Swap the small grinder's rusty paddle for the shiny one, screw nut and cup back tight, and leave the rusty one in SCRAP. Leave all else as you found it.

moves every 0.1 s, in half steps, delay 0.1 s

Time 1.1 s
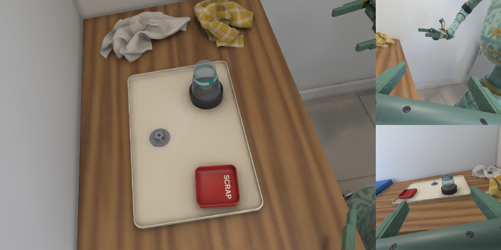C558 R583648405403506477477498597110e676591447 L574647291533507594594500467110e619614221

hold
B502498500
B506493500
B512487500
B517481500
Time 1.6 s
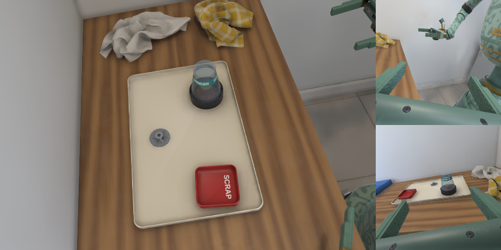C558 R581648408403506477477497597110e673591450 L572647294533506594594501467110e617614224

B522475500
B526470500
B530467500
B531466501
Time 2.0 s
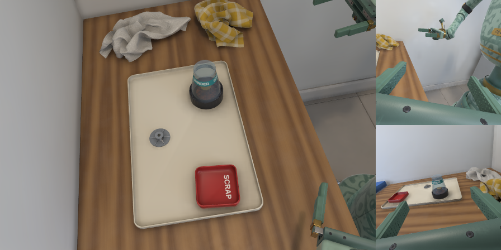C558 R570648421403506477477498597110e663591463 L562647308533507594594500467110e607614237

B531465501
B530466500
R502498500 B529468500
B526472500
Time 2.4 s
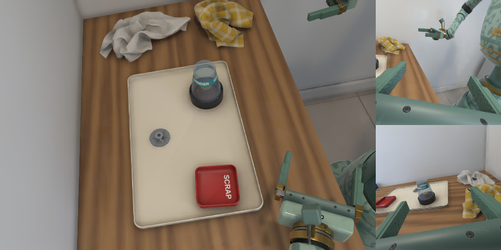C558 R558648437403506477477498597110e651591479 L550647324533507594594500467110e595614253

B521476500
B516482500
B511488500
L504498497 B505494500
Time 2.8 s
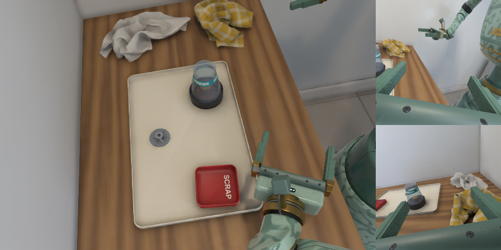C558 R551648446403506477477498597110e644591488 L543647333533507594594500467110e588614262

hold
hold
hold
hold
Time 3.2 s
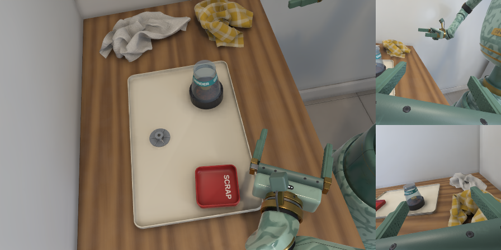C558 R551648446403506477477498597110e644591489 L543647333533507594594500467110e588614262

hold
R500500498
R494504489502496498500
R483510479505492495500
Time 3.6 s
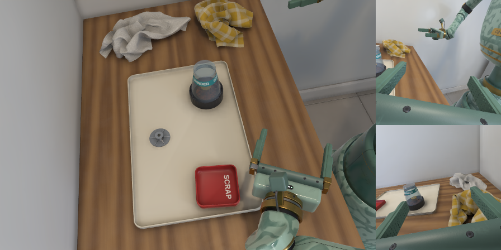C558 R550648445403507476475497597110e644591488 L543647333533507594594500467110e588614262

R471514469509488494500
R464520456511484492500e472518494
R458522445514480489500e461520492
R452522434516474487500e455522489
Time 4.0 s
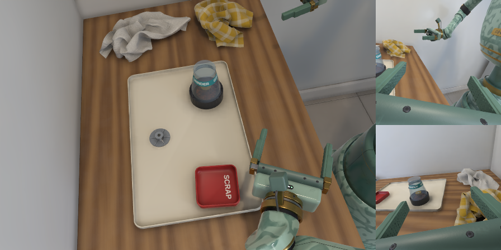C558 R542652436407515466464491593110e638596486 L543647333533507594594500467110e588614262

R448520425520470486500e446522487
R446518417523466485500e436520485
R447512413525462485500e427514484
R452506414528458486500e421508484
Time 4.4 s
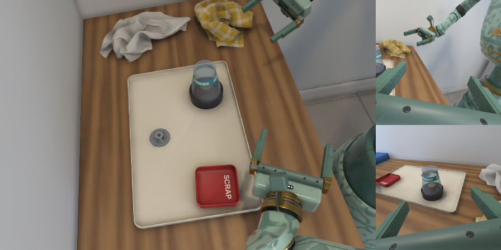C558 R531656418421531448441482579110e624600483 L543647333533507594594500467110e588614262

R457500421532454487500e417498483
R463492428534454489500e414490481
R467488439537456490500
R474484452537458492500
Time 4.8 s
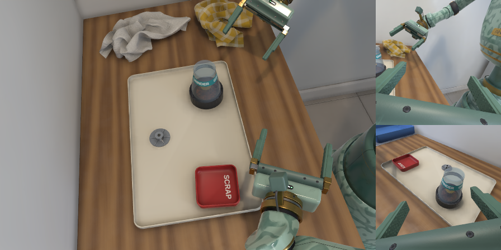C558 R522655402444552435417471548110e606599479 L543647333533507594594500467110e588614262

R479480466538460494500e425468481
R481478479536464497500e431462484
R483476489534470497500e444464485
R487478497530474498500e452468485
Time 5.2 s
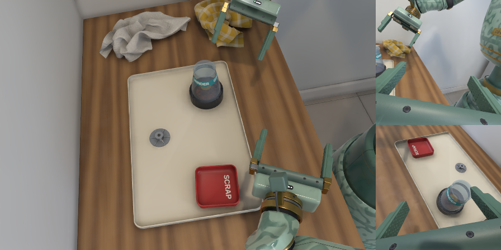C558 R517650397463570439408465515110e592592475 L543647333533507594594500467110e588614262

R490482500524480499500e463472489
R494486501516486499500
R496490503510492500500
hold
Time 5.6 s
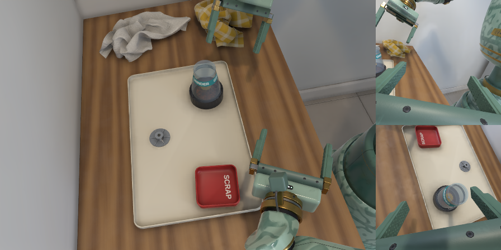C558 R516647397470579446407464500110e586587473 L543647333533507594594500467110e588615262

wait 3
R500498500 L500498500
Re499504504 Le503510493
Re497510507 Le506518489
R502498500e498514509 L502498500e505522487
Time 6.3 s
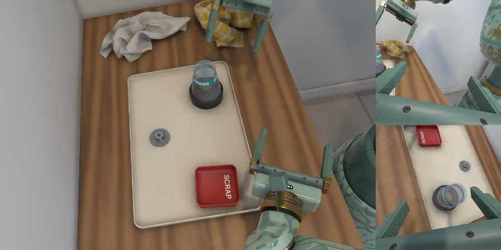C558 R516648397470579446407464500110e586589474 L543647333533507594594500467110e589617261

Re496514509 Le505522485
R500496500e496518509 Le505528483
Re494520511 Le505532483
Re494522511 Le503534483
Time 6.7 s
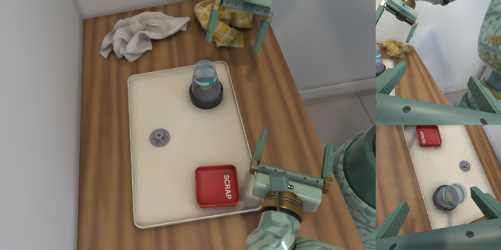C558 R516647397470579446407464500110e585592476 L543647333533507594594500467110e590622257

Re494522511 L500498500e503534483
Re494522511 Le501534484
Re492522510 Le501534485
Re492522510 Le501534485
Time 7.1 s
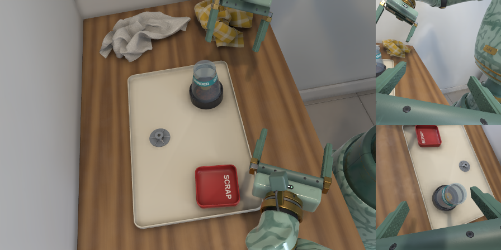C558 R516647397470579446407464500110e583597478 L543647333533507594594500467110e590630254

Re492522510 L500498500e499534486
R500500498e491524508 Le498536488
Re491522508 Le498532488
Re493518508 Le498526490
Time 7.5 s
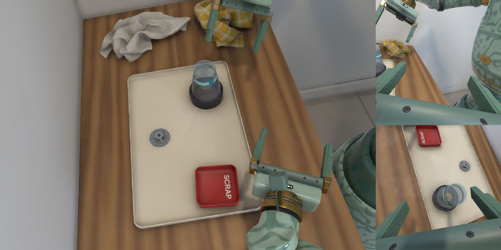C558 R516647397470579446407464500110e581602480 L543647333533507594594500467110e590637251

Re495516505 Le498522492
R500500500e495514503 Le497518495
Re496510503 L500502500
L500502500
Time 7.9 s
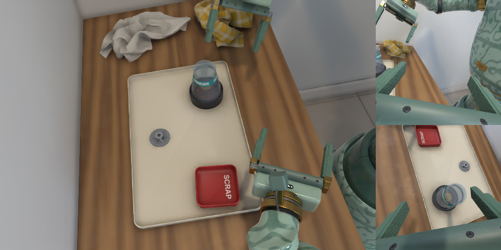C558 R516647397470579446407464499110e580605481 L543647333533507594594500467110e589641249

hold
hold
hold
L498502502
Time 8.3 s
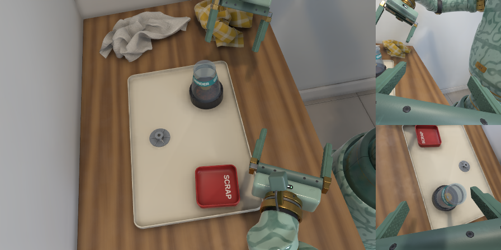C558 R516647397470579446407464499110e580605481 L543647333533507594594500467110e589641249

R498502498504500497500 L487506515498494500500
R491504498509498496500 L472512532494488499500
R483508495517496494500 L452524553490482500500
R476510493523494491500 L435532569486476501500
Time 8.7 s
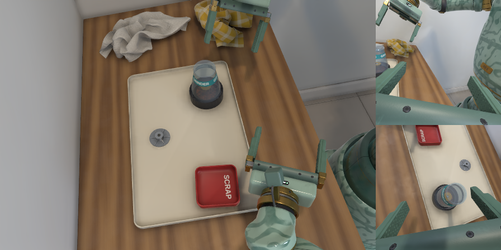C558 R514648397472582450406466497110e576604478 L538649338528510596596499472110e587644254

R472510492526494488500 L426536577484472499500
R470512494530494488480 L424536579484470499500
R473512495532492487500 L424536579484468501500
R473510495530492488500 L426536577484468501500
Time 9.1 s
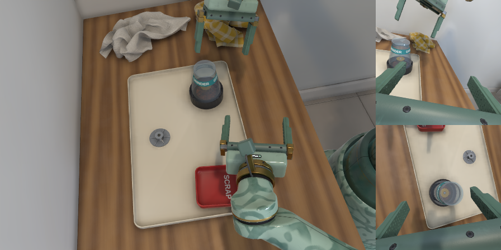C558 R508651395482593467404476486090e564600467 L522657354508521597600497492110e579648266

R471508496530492486500 L430540576484470501500
R473508495530492486500 L437544572486470501500
R474508495528492486500 L448556572486468501500e492524569
R477506499524492489500 L463564567486470503500
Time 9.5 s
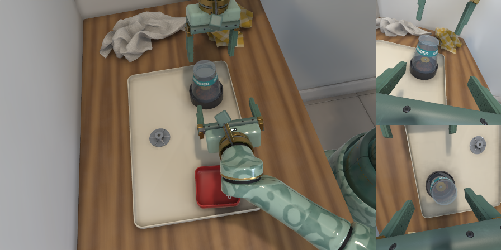C558 R502653394494599488403491476090e554595451 L507666371487531594599498515110e574651280

R484504499519494492500 L476556552490476502500
R492500500511496496500 L485538536494484501500
R498498498506498499500 L495522517496492501500
R500500500502500500500
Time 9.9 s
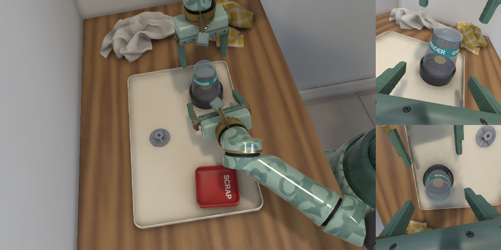C558 R498653394500600499404500472090e551594444 L502676381473536589596500529110e575654289

L500502500498498500500
hold
hold
R502506500500508500500 L500506510
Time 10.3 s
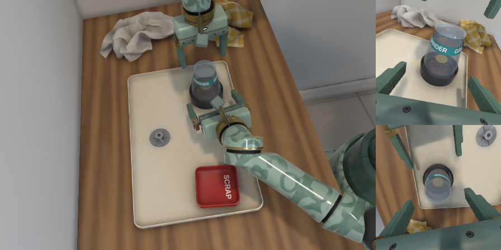C558 R498654394500600500404500472090e551594444 L502677381472537589595500530110e575654289

R502516502500516502500 L497516523
R503528504500522502500 L492526540
R503536504500528502488 L491532553
R502540502500528500500 L491528553
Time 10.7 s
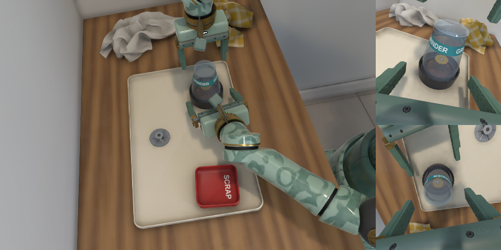C558 R499658395500600500401500485090e552596444 L501681388472537589595500530110e573653297

R502538502500522500500 L493520544
R502528500500514500500 L494512530
R502518500500510500500 L495506517
R502510500 L497502507
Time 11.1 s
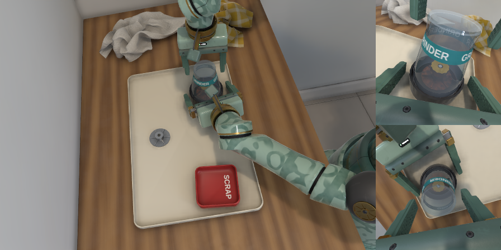C558 R499666395500600500400500500078e552599443 L499685396472537589595500530110e571652305

hold
hold
R500498500500500502460 L500498500500500500460
R500498500500500502460 L500498500500500500460
